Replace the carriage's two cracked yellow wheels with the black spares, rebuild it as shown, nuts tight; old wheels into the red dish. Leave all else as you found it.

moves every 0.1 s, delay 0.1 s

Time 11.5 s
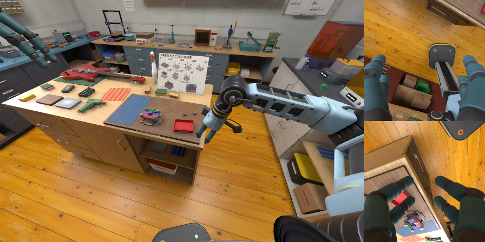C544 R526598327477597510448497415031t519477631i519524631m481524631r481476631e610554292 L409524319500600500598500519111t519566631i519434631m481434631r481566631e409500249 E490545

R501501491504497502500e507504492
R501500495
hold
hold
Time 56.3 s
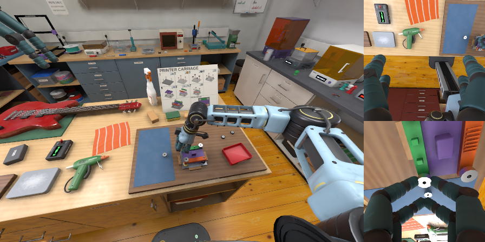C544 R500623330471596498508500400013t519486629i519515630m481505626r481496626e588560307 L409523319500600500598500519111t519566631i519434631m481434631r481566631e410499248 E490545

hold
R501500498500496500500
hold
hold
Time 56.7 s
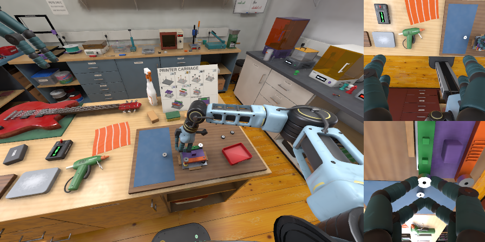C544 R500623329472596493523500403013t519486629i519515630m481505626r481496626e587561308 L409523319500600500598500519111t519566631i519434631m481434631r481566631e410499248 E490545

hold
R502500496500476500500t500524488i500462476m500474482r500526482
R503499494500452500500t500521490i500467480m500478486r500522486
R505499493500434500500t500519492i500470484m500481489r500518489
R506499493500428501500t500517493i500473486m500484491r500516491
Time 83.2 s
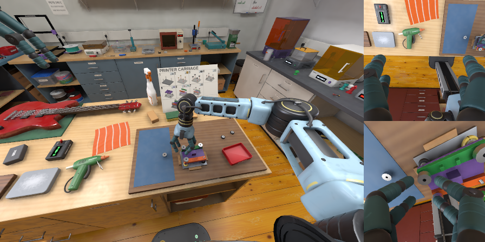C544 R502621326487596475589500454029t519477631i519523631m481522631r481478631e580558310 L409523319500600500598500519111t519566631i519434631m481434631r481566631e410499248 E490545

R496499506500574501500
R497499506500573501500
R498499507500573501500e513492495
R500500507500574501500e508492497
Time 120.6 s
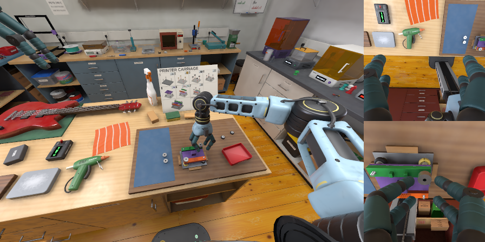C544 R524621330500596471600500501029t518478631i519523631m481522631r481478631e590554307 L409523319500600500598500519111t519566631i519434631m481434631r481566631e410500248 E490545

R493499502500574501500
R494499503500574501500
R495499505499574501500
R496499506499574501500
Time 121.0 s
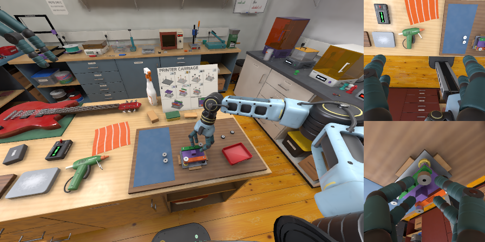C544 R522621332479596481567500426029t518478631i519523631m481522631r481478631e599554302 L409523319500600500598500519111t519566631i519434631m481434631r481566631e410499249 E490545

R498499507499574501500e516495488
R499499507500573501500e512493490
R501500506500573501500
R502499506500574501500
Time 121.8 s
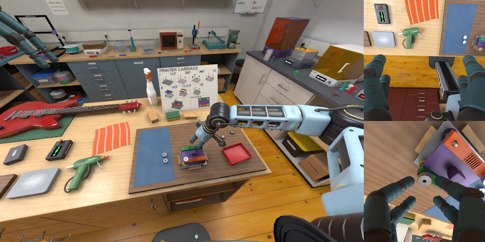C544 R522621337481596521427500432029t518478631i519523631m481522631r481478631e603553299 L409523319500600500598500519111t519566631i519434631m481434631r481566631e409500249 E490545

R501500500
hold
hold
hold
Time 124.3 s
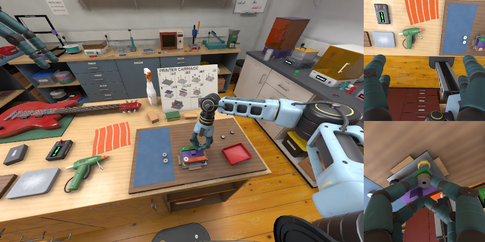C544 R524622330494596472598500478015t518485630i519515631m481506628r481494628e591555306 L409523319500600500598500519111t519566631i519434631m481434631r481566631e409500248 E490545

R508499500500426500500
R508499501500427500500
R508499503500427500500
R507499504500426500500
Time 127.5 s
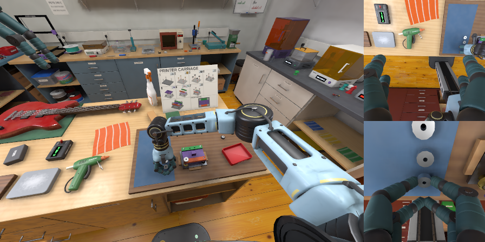C544 R484636307506596471598499519015t518485630i519515631m481506628r481494628e554564312 L409524319500600500598500519111t519566631i519434631m481434631r481566631e409500248 E490545

hold
hold
hold
Rt500507498i500489496m500494497r500506497
R502498499t500501500i500501500m500499500r500499500
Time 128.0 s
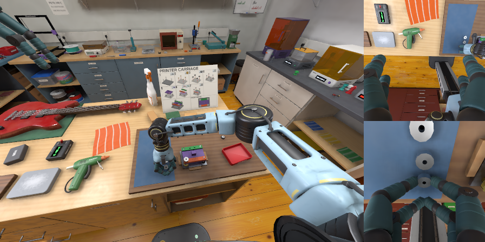C544 R484636307506596471598499518015t518485630i519515631m481506628r481494628e555564312 L409524319500600500598500519111t519566631i519434631m481434631r481566631e410500248 E490545

R502493499t500498500i500502500m500502500r500498500
R501486499500503500500t500496500i500504500m500504500r500496500
R500475500500522500500t500492500i500506500m500511501r500489501
R500465500500543500500m500513502r500488502e524482503
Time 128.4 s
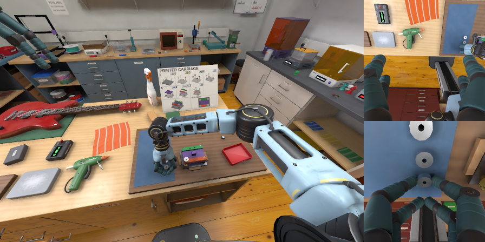C544 R484634307506596471598500518020t518482630i519518631m481508628r481492628e555563312 L409524319500600500598500519111t519566631i519434631m481434631r481566631e410500248 E490545

R503458502500560500500t500497500m500511502r500489502
R510457504500568500500m500508502r500493502
R521464507500572500500r500495501
R530474509499573500500r500497501
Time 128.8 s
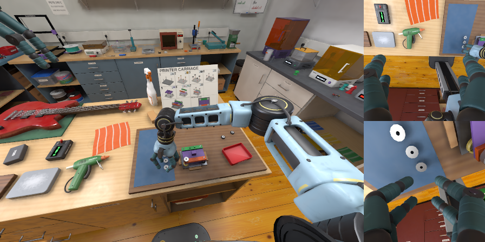C544 R485620308487596475588500452031t518476631i519524631m481521630r481479630e570554313 L409523319500600500598500519111t519566631i519434631m481434631r481566631e410500248 E490545

R538486511499573501500
R542495512499572501500m500501500
R538505511499566501500
R531512509499556500500e530498486
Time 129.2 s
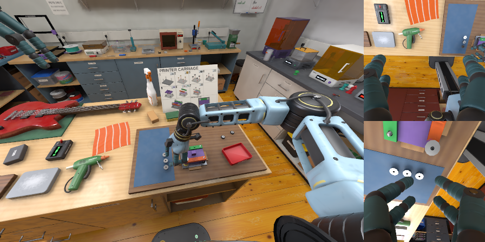C544 R497616313472596493525501403031t518476631i519524631m481523631r481477631e589551308 L409523319500600500598500519111t519566631i519434631m481434631r481566631e409500249 E490545

R520518506499537500500
R510520503500520500500
R504515500
R501508499
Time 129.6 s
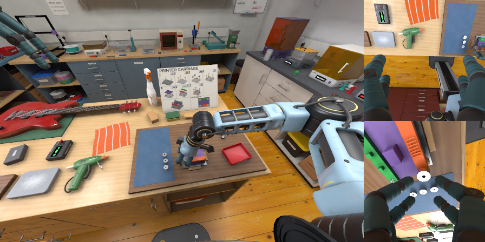C544 R503621316471596504485500401031t518476631i519524631m481523631r481477631e593552306 L409523319500600500598500519111t519566631i519434631m481434631r481566631e409500249 E490545

hold
hold
hold
hold
R500500500500502500500t500511501i500488500m500488500r500512500
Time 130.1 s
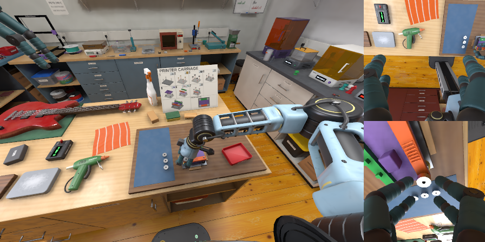C544 R503623316471596505483500402031t518476631i519524631m481523631r481477631e593553306 L409523319500600500598500519111t519566631i519434631m481434631r481566631e409500248 E490545

R500500500500503500500
R500500500500503500500t500503500i500497500m500497500r500503500
R500500499t500508495i500485493m500487494r500514494
Rt500520489i500468481m500472483r500529483
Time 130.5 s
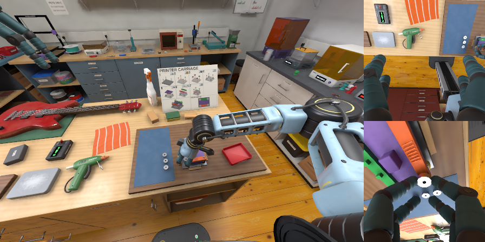C544 R503623316472596506480500402018t518483632i519517632m481514631r481486631e593553306 L409523319500600500598500519111t519566631i519434631m481434631r481566631e409500248 E490545

Rt500530482i500457468m500461470r500539470
R500500499m500469476r500531475
R500501499500496500500t500529483i500457468m500469476r500531475
R500501496500476500500
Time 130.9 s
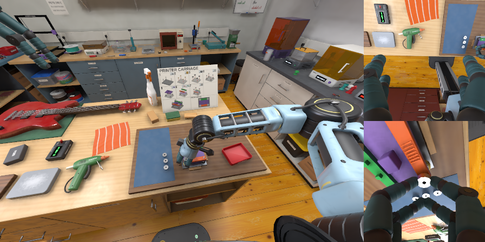C544 R503623316472596506480500402013t518485629i519515630m481505626r481496626e593553306 L409523319500600500598500519111t519566631i519434631m481434631r481566631e409500248 E490545

R500500494500457500500
R500500494500459500500
hold
R501500498500489501500
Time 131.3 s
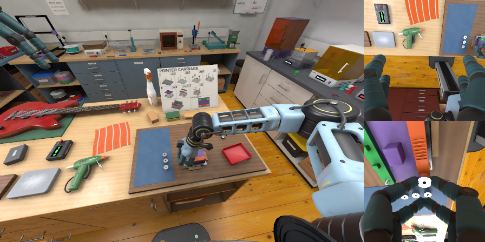C544 R503624314472596495517499401013t519486629i519515630m481505626r481496627e592554306 L409523319500600500598500519111t519566631i519434631m481434631r481566631e409500249 E490545

hold
hold
hold
hold
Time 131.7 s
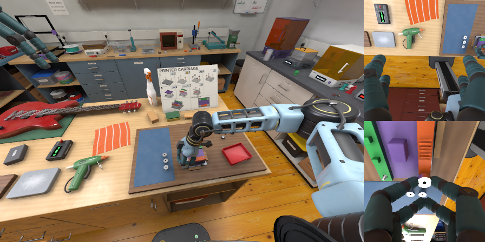C544 R503624314472596493522499403013t519486629i519515630m481505626r481496627e592554306 L409523319500600500598500519111t519566631i519434631m481434631r481566631e409500249 E490545

R501500497500475500500t500524488i500462474m500474482r500526481
R503499494500450500500t500520491i500466479m500478487r500522486
R505499492500431500500t500518493i500469483m500482490r500518489e482501509
R506499493500424501500t500516494i500472485m500484491r500516491e476500511
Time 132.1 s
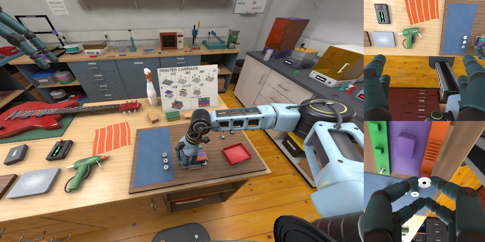C544 R504623313477596482560499420014t519485630i519515630m481505627r481495627e589554308 L409523319500600500598500519111t519566631i519434631m481434631r481566631e409500249 E490545

R507499494500422501500t500515494i500474487m500486492r500514492
R508499496500422501500i500475488m500487493r500513493
R509499498500422501500t500514495i500476489m500488494
R509500499500422500500t500513495i501477489m500489494r500512494
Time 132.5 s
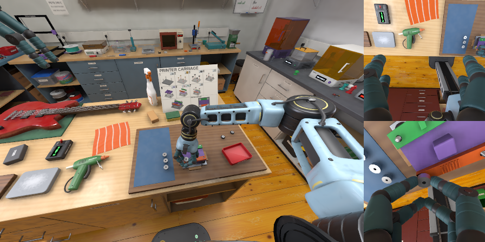C544 R507623311499596471600500496014t519485630i519515631m481506627r481495627e580554311 L409523319500600500598500519111t519566631i519434631m481434631r481566631e410500249 E490545

R508500501500421500500r500511494
R508500503500421500500i501478489
R507499505500421500500i501478490m500490495e476492505
R505499506500421500500i501478490r500511495e481491504
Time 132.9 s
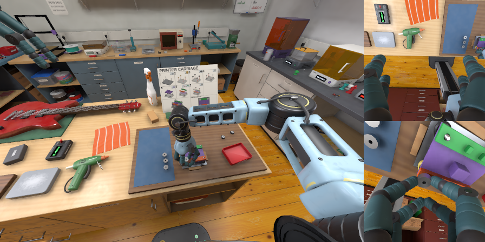C544 R509623312519596478574500567014t519485630i519515631m481506627r481495627e574554312 L409523319500600500598500519111t519566631i519434631m481434631r481566631e410500249 E490545

R503500507500421499500t500512496i501478490r500510495e486489502
R502500508500422499500e491489501 Le501501502
R500500508500422500500
R498499507500422500500
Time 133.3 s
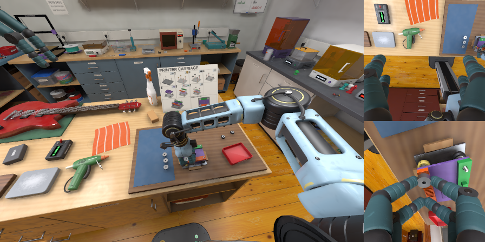C544 R511623316529596505483500599015t519484630i519515631m481506627r481494628e569550313 L409523319500600500598500519111t519566631i519434631m481434631r481566631e410499249 E490545

R497500506500421500500
R495500505500421500500
R494500504500421500500i501479490
R493500502500426500500
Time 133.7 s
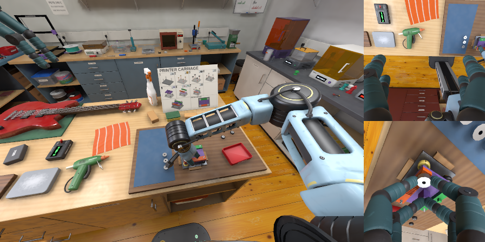C544 R509623318514596525413500549015t519484630i519515631m481506627r481494628e573547312 L409523319500600500598500519111t519566631i519434631m481434631r481566631e410500249 E490545

R495500501500447499500
R497499500500470499500
hold
R500500499500496500500i501479490
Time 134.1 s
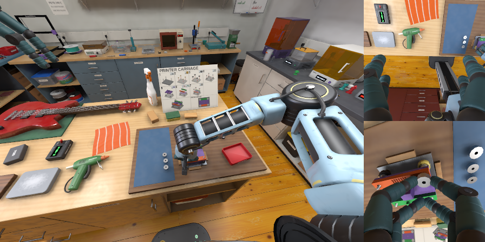C544 R507623319502596529400501505015t519484630i519515631m481506627r481494628e577545311 L409523319500600500598500519111t519566631i519434631m481434631r481566631e410500249 E490545

R501500499i501479490
Ri501479490
R501500499500501500500t500507498i501489496m500495498r500505498
R501499499500503500500t500499500i500499500m500501500r500501500
R503498499500516500500t500498500i500502500m500502500r500498500
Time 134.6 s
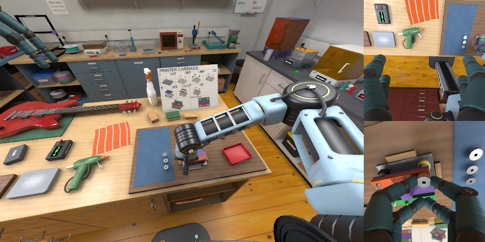C544 R507623319502596529400501504015t519484631i519515631m481506627r481494628e578545311 L409523319500600500598500519111t519566631i519434631m481434631r481566631e410500249 E490545

R505496498500537500500t500496500i500504500m500504500r500496500
R507496497501556500500t500494500i500506500m500509501r500490501e481503505
R507497495501567500500t500496500m500511502r500488502e478505505
R506498493501572500500m500510503r500489502e480506504
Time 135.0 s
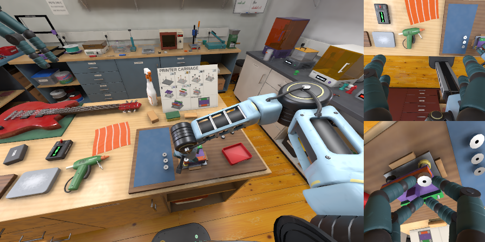C544 R508622319511596526407501536024t519480631i519520631m481511628r481490628e575546312 L409523319500600500598500519111t519566631i519434631m481434631r481566631e410500249 E490545

R505499492501573500500m500507502r500493502
R504499492501573499500r500496501
R503499492500573499500m500503501
R501500491500573500500r500498501
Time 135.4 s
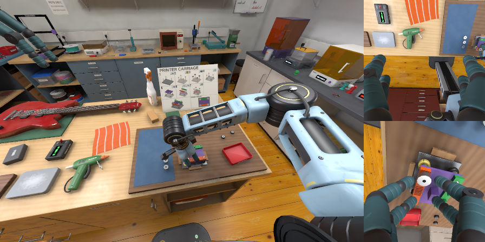C544 R510621316528596508473500596029t519478631i519523631m481521631r481479631e569549313 L409523319500600500598500519111t519566631i519434631m481434631r481566631e410499249 E490545

R500500491500573500500
R498500491501573500500r500499500
R497500492500573499500
R496500493500573499500e517504497
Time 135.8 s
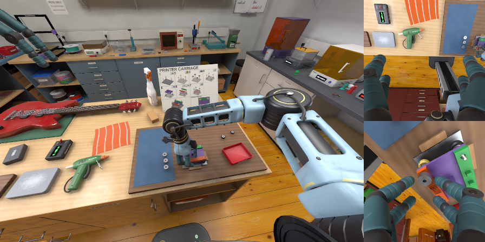C544 R510621313526596487544500590029t519478631i519523631m481522631r481478631e570552313 L409523319500600500598500519111t519566631i519434631m481434631r481566631e410499249 E490545

R495499495500573500500
R493499497500573500500
R493499498500574500500
R493500500500574500500
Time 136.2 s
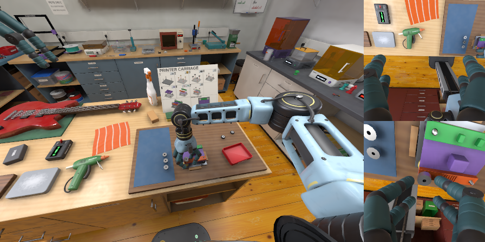C544 R507622311506596471598500518029t519478631i519523631m481522631r481477631e579553311 L409523319500600500598500519111t519566631i519434631m481434631r481566631e410499248 E490545

R493500501500574500500
R493499502500573500500
R494499503500573500500e524495490
R495499505500573500500e520493492
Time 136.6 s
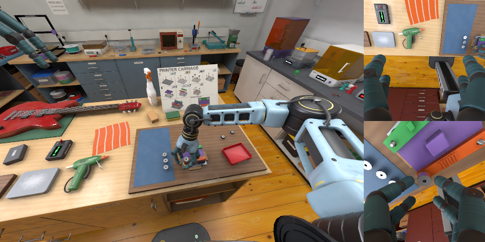C544 R504622312483596477579500439029t519478631i519523631m481522631r481477631e588553308 L409523319500600500598500519111t519566631i519434631m481434631r481566631e410499249 E490545

R497499506500573501500e516493492
R498499507500573501500e510494495
R500499506500573501500
R501500507500574501500
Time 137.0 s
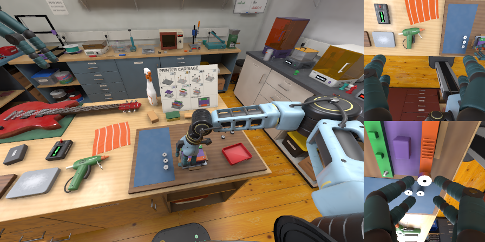C544 R503622314473596495519500402029t519478631i519523631m481522631r481477631e592552306 L409523319500600500598500519111t519566631i519434631m481434631r481566631e410500249 E490545

R503502506500574501500
R503502505500562501500
R502501503501539501500e492502505
hold
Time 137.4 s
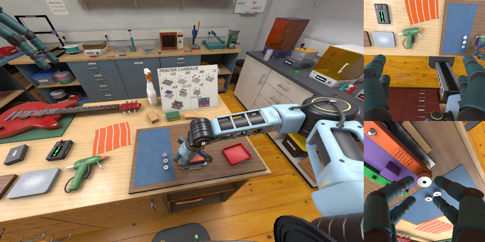C544 R504623317477596516442500418029t519478631i519523631m481522631r481477631e591553307 L409524319500600500598500519111t519566631i519434631m481434631r481566631e409500248 E490545

hold
R501500499500502500500
hold
hold
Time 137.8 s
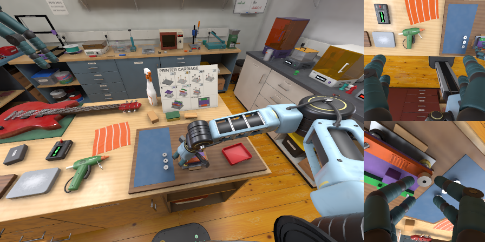C544 R504623318479596521430500429029t519478631i519523631m481522631r481477631e590552307 L409523319500600500598500519111t519566631i519434631m481434631r481566631e410500249 E490545

R500500499500502500500t500505500i500495500m500495500r500505500
R500500499500503500500t500509500r500510500
R500500499500503500500t500504500i500495500m500495500r500504500
Rt500504500i500495500m500495500r500505500
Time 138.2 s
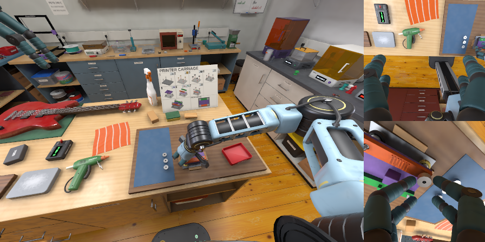C544 R504623318480596521428500430020t519483631i519519631m481518631r481483631e589553307 L409523319500600500598500519111t519566631i519434631m481434631r481566631e410500249 E490545

Rt500501500i500497500m500497500r500501500
R500500498500497500500t500506498i500492497m500493497r500508497
R499500496500477500500t500511496i500485494m500486494r500515494
R498500494500454500500t500514494i500480490m500482491r500519491e510496495 Le501501502
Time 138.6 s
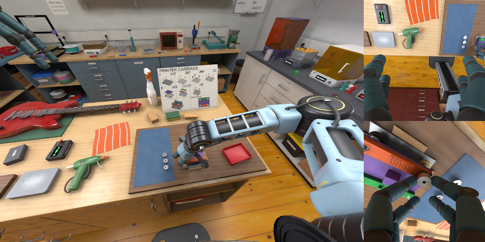C544 R504623318480596520429500429016t519484631i519516631m481512630r481488630e590553307 L409523319500600500598500519111t519566631i519434631m481434631r481566631e410500248 E490545

R498500492500436501500r500513493e509496494
R499500492500428501500t500514494i500479491m500489495r500511495
R500499491500425501500r500510495
R502499491500425501500
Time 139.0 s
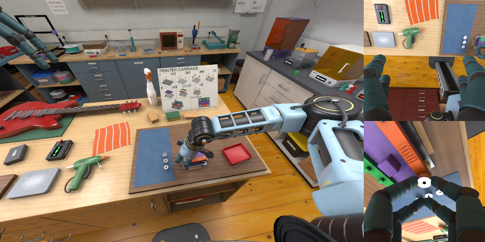C544 R503624315472596505480500402015t519485630i519516631m481506627r481495627e592552306 L409524319500600500598500519111t519566631i519434631m481434631r481566631e409500248 E490545

R503499492499425501500
R505500492499424501500
R506499493500424501500
R507499494500424501500
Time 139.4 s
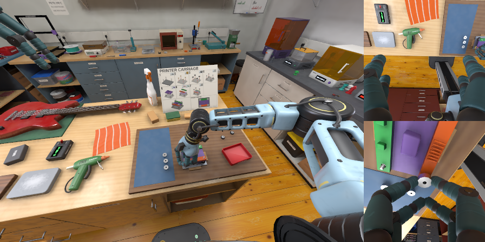C544 R504624312480596480569499428015t519485630i519516631m481506628r481495627e587554308 L409524319500600500598500519111t519566631i519434631m481434631r481566631e409500248 E490545

R508500496500424501500
R509499498500424501500e471500510
R509499500500424501500e470496509
R509499501500424500500
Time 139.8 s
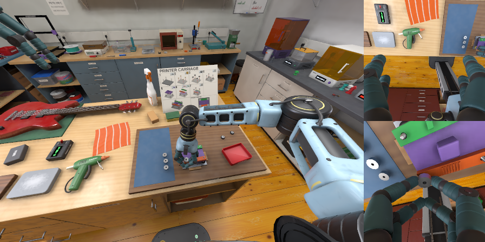C544 R507623311501596471600500505015t519485630i519516631m481506628r481495627e578554311 L409523319500600500598500519111t519566631i519434631m481434631r481566631e410500249 E490545

R508500503500425500500
R507500505500425500500
R506499506500425500500
R504499507500424500500
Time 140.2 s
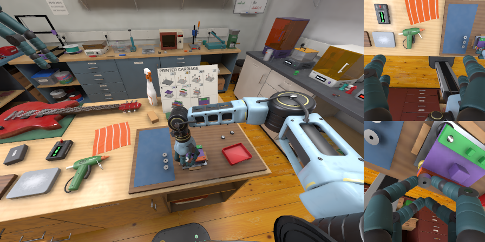C544 R510623312521596480570500572015t519485630i519516631m481506628r481495627e572553313 L409523319500600500598500519111t519566631i519434631m481434631r481566631e410500249 E490545

R502499508500424500500e491488501
R501500508500425500500
R499499507500425500500
R498500507500425499500
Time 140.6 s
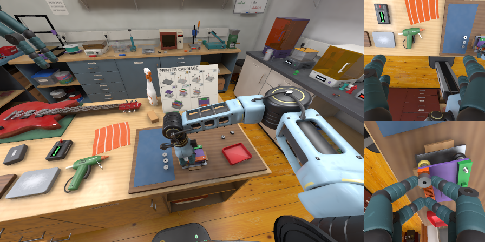C544 R511622316528596505481500598015t519485630i519516631m481506628r481495627e569548313 L409523319500600500598500519111t519566631i519434631m481434631r481566631e410499249 E490545

R496500506500424500500
R495499505500425500500
R494499503500425500500
R493500501500428500500e523490494
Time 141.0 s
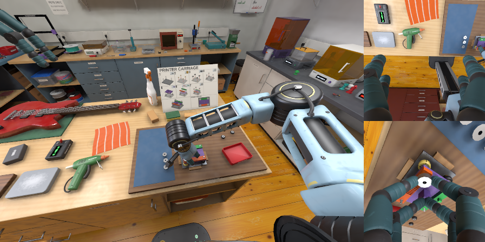C544 R509622318514596525413500550015t519485630i519516631m481506628r481495627e574545312 L409523319500600500598500519111t519566631i519434631m481434631r481566631e410499249 E490545

R495499500501448500500
R497499499501471500500
hold
hold
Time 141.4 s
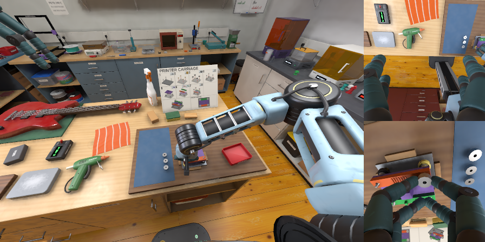C544 R506623319499596529400500497015t519485630i519516631m481506628r481495627e578544311 L409524319500600500598500519111t519566631i519434631m481434631r481566631e409500248 E490545

hold
hold
R501499499500502500500t500507498i500489496m500495498r500505498
R502498498500507500500t500499500i500499500m500501500r500501500
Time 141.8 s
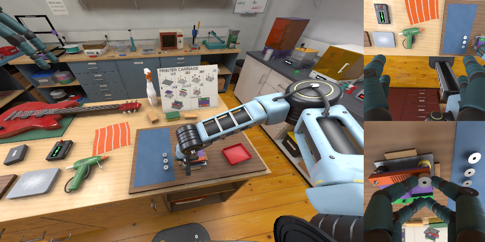C544 R506623319498596529400500495015t519485630i519516631m481506628r481495627e579544311 L409524319500600500598500519111t519566631i519434631m481434631r481566631e409500248 E490545

R503497498500527500500t500498500i500502500m500502500r500498500
R505496498500548500500t500496500i500504500m500504500r500496500
R506497497500564499500t500494500i500506499m500509501r500490501
R507498495500571499500t500493500i500504499m500511502r500488502
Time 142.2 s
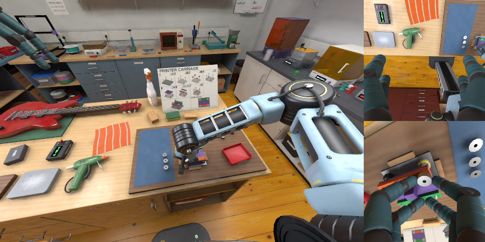C544 R508622319508596528404500529022t519481630i519519631m481510628r481492628e576545311 L409524319500600500598500519111t519566631i519434631m481434631r481566631e409500248 E490545

R506499493500573500500t500497501i500502500m500510503r500489503
R506499492500573500500r500492502
R504499491500573500500m500504501e489510502
R503499491500574499500r500497501e495507501
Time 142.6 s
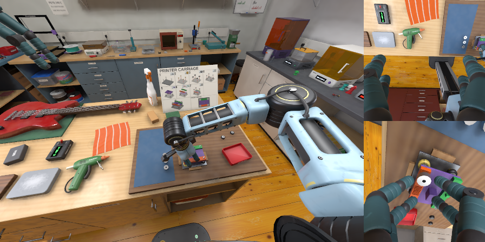C544 R510622316526596512456501590029t519477631i519522631m481520631r481480630e570548313 L409524319500600500598500519111t519566631i519434631m481434631r481566631e410500248 E490545

R501499491500574499500m500502500
R499500491500574499500
R497500492500574500500
R496500492500574500500
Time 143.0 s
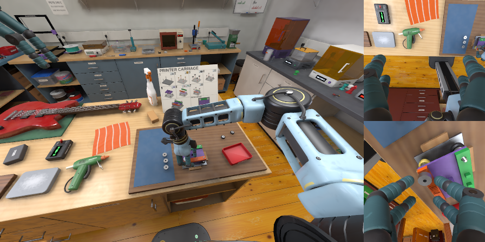C544 R510622313527596488538501593029t519477631i519522631m481522631r481478631e569550313 L409523319500600500598500519111t519566631i519434631m481434631r481566631e410499248 E490545

R496499494500574499500
R494499495500574499500
R493500497500574499500e525501494
R493500498500574500500
